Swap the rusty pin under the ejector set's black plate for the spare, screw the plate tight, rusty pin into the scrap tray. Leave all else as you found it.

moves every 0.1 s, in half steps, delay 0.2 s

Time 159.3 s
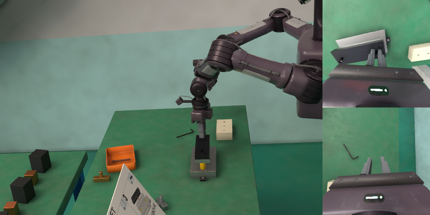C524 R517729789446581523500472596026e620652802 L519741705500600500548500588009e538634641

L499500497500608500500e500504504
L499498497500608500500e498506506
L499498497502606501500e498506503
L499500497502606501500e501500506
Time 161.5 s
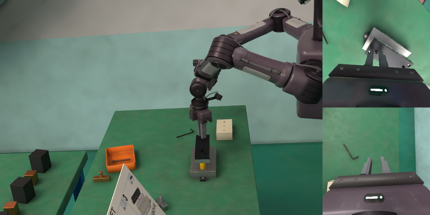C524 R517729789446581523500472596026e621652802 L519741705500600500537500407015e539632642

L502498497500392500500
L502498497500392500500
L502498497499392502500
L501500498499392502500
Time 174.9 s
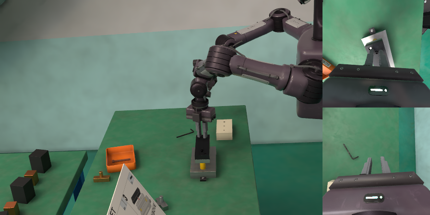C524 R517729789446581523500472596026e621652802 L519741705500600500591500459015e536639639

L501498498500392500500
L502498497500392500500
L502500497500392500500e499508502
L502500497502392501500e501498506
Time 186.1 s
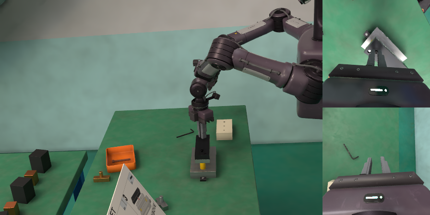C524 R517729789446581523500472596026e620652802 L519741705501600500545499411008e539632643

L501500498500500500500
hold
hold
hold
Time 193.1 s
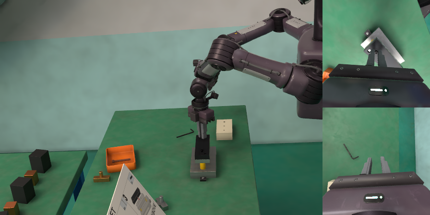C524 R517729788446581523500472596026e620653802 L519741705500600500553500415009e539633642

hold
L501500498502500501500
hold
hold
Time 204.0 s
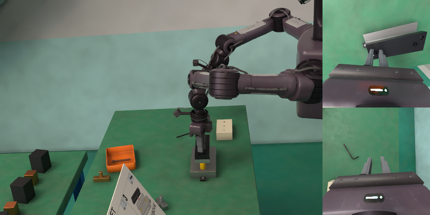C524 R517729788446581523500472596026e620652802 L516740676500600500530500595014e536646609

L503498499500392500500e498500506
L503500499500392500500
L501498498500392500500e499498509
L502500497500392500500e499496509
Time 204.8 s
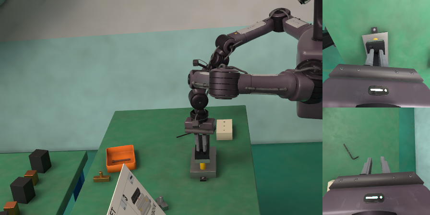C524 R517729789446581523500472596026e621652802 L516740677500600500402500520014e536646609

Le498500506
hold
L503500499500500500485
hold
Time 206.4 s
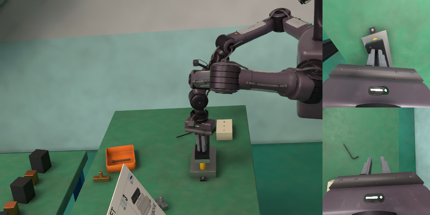C524 R517729789446581523500472596026e620652802 L516741676501600500416500555009e536642611

L499498497501610503500e501494510
L498498499500608500500
L498498499500608500500e498500506
L498498499502610501500
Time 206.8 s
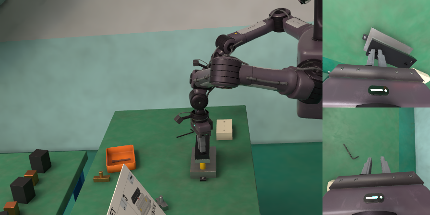C524 R517729789446581523500472596026e620652802 L516741676501600500495500600009e537638613

L498498499502610501500e501498503
L500498500501610503500e497506501
L500498500502610501500
L501498498502608501500e499504502
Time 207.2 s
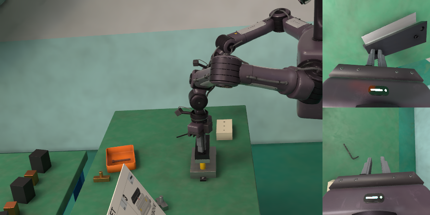C524 R517729789446581523500472596026e620652802 L516741676501600500564500577009e537637613

L501498498502608501500
L501498498500610500500e498506503
L501498498500610500500
L501498498500608500500e498500506
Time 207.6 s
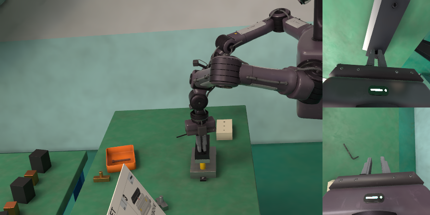C524 R517729789446581523500472596026e620653802 L516741676500600500600500504008e537637612

L501498498500608500500e497502508
L501498498500608500500
L501498498502600501510
L501498498500562500506
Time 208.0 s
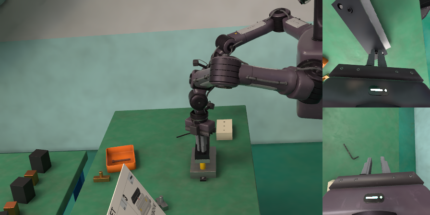C524 R517729788446581523500472596026e620652802 L516741676501600500570499428008e537638613

hold
hold
hold
hold
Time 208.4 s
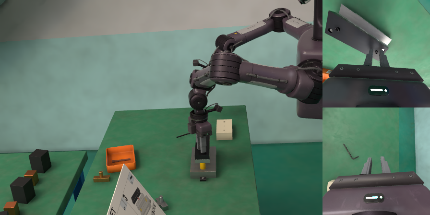C524 R517729789446581523500472596026e620652802 L516741676501600500538499408018e538635614

hold
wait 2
L501500498502454501500
L501500498502408501500
L502500497500394500500
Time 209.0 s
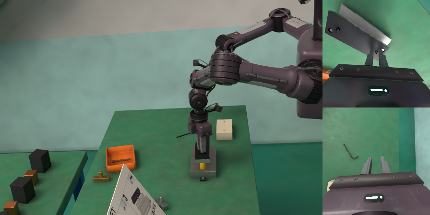C524 R517729789446581523500472596026e620652802 L516741676500600500543500410014e537636613

L501498498500392500500
L501498498500392500500e496518500
L503498499500392500500
L503498499500392500500
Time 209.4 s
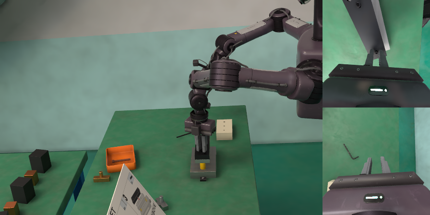C524 R517729788446581523500472596026e621652802 L516741676500600500592500460014e536641611

L501500498500392500500
L501500498500392500500
L501500498500390500500e498504503
L501498498500392500500e499492509
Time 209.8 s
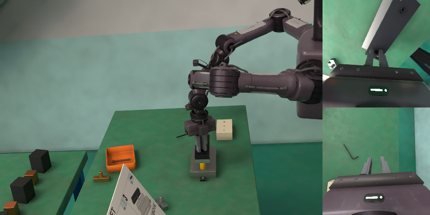C524 R517729789446581523500472596026e621653802 L516741676500600500586500551014e536646609

L503496499500392500500
L504500498500392500500e500498504
L502500497500392500500
L501498498499392502500e497504508
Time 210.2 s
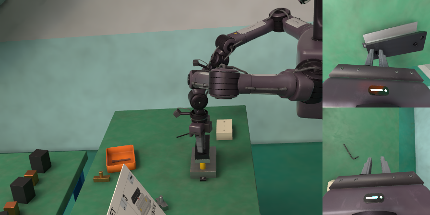C524 R517729789446581523500472596026e620652802 L516740676500600500530500595014e536646609

L501500498500392500500e499496509
L503498499500392500500
L503498499500392500500e498502506
L501500498500392500500e499496509
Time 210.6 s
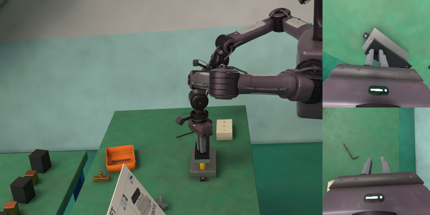C524 R517729788446581523500472596026e620652802 L516741676500600500449500586014e536645609

L501498498500392500500
L503498499500392500500e498500506
L504500498500398500500
L501498498500438500500e498504503
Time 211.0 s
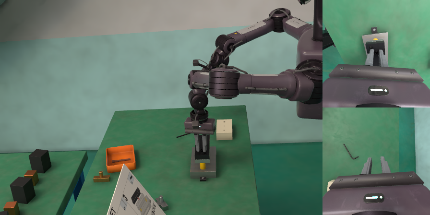C524 R517729789446581523500472596026e621653802 L516741676500600500402500520014e536646609

L501498498500480500500
L501498498
L504500498500500500485
hold
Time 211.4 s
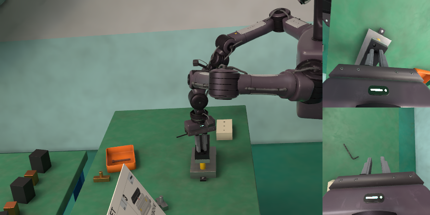C524 R517729789446581523500472596026e621652802 L516741676500600500404500472014e535646610

L501498498
hold
L501498498500508500500
L501498498500546500500
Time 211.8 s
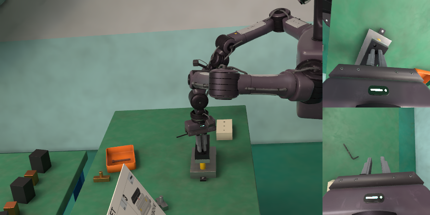C524 R517729789446581523500472596026e621652802 L516741676500600500404500472009e535646610

L501498498500588500500e502482508
L501498498500604500500
L499498497500608500500
L499498497502608501500e504478512
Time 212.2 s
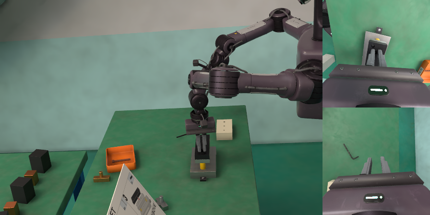C524 R517729789446581523500472596026e620652802 L516741676500600500400500507009e536644610

L499498497502608501500
L499498497499608502500
L499498497499608502500
L498498499502608501500e500496507
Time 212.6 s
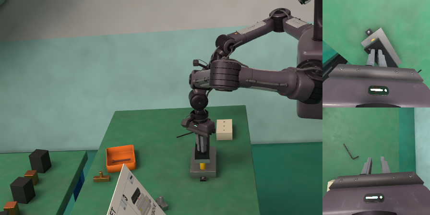C524 R517729789446581523500472596026e620653802 L516741676500600500438500578009e537640612

L500498500502608501500e497506501
L500498500502608501500
L500498500500608500500e500498504
L500498500500608500500e497508501
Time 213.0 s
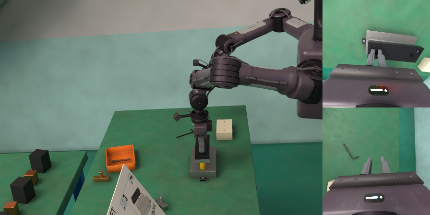C524 R517729789446581523500472596026e620652802 L516741676500600500517500599009e537638612

L500498500502608501500
L500498500502608501500e499502502
L500498500502608501500
L501498498500608500500e498504503
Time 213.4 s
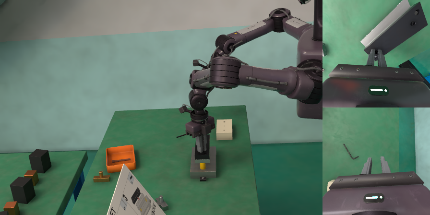C524 R517729788446581523500472596026e620652802 L516741676500600500584500554009e537638613

L501498498500608500500
L500498500500608500500e498504503
L500498500502608501500
L501498498502608501500
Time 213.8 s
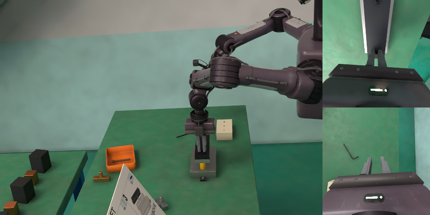C524 R517729789446581523500472596026e620652802 L516741676501600500596499473009e537638613

L501498498500600500510
L501498498500562500506
hold
hold
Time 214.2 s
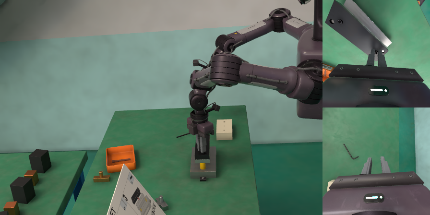C524 R517729789446581523500472596026e620652802 L516741676501600500542500409009e538635614

L501498498500500500500
hold
hold
hold
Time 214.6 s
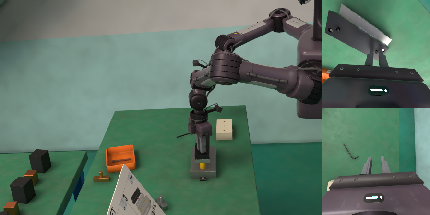C524 R517729788446581523500472596026e620652802 L516741676501600500538500408015e538635614

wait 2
L501500498500454500500
L501500498500408500500
L502500497500394500500
L504498498500392500500
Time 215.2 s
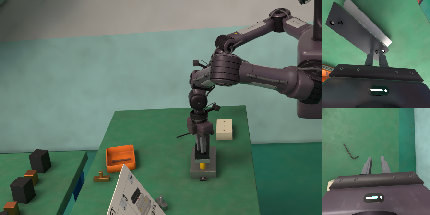C524 R517729789446581523500472596026e621652802 L516741676501600500560500420015e537636613

L503498499500392500500
L501500498500390500500
L501500498500392500500
L503498499500392500500e496516502
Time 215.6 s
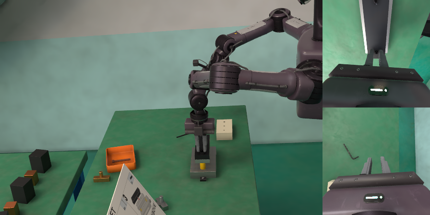C524 R517729788446581523500472596026e621652802 L516741676500600500600500491015e536642611

L503498499500392500500
L501498498499392502500e497506505
L501500498500392500500e498498506
L503500499500392500500
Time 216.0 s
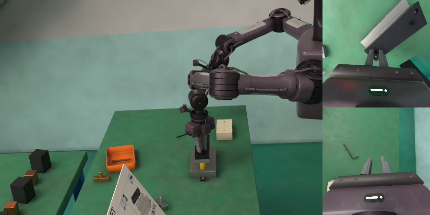C524 R517729789446581523500472596026e621653802 L516741676500600500573500568015e536646609

L503498499500392500500e498500506
L501498498500392500500e499496509
L501498498500392500500e498502506
L504500498500392500500e498500506
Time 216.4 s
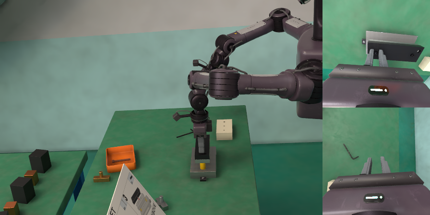C524 R517729788446581523500472596026e621652802 L516741676500600500499500600015e536646609

L502498497500392500500
L501498498500392500500e498500506
L501500498500392500500e499496509
L503498499500392500500
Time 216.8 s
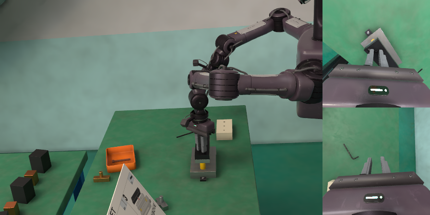C524 R517729789446581523500472596026e620652802 L516741676500600500425500566015e535646609

L503498499500392500500e498500506
L502500497500400500500
L501498498500438500500e498500506
hold
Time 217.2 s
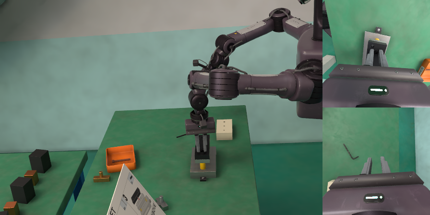C524 R517729788446581523500472596026e620652802 L516741676500600500401500489015e535646609

L501498498500498500500
L504500498500500500485
hold
hold
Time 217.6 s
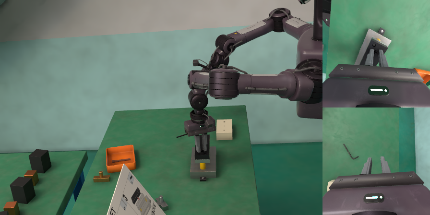C524 R517729789446581523500472596026e620652802 L516741676500600500404500472015e535646610

L501498498
hold
hold
L501498498500508500500
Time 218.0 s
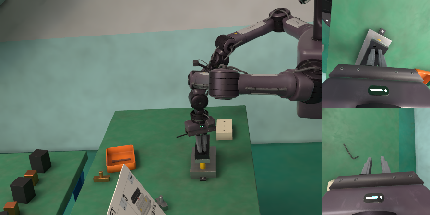C524 R517729789446581523500472596026e620652802 L516741676500600500404500472008e535646610

L501498498500546500500
L501498498500588500500
L500498500502604501500e502480511
L500498500502608501500
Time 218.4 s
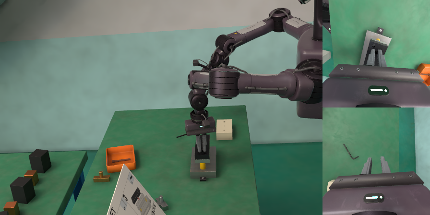C524 R517729789446581523500472596026e620652802 L516741676500600500400500496008e536645610

L501498498499608502500
L501498498499608502500e503478514
L501498498502608501500
L501498498502608501500
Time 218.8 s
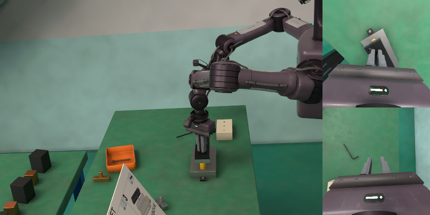C524 R517729788446581523500472596026e620652802 L516741676500600499430500572008e536641611

L501498498500608500500e500498507
L501498498500608500500
L501498498500608500500e498504503
L501498498500608500500
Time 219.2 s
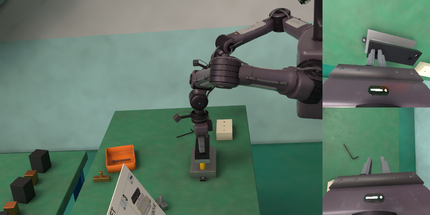C524 R517729788446581523500472596026e620653802 L516741676500600500517500599008e537638613

L501498498502608501500e498506503
L501498498502608501500
L501498498500608500500e498506503
L501498498500608500500
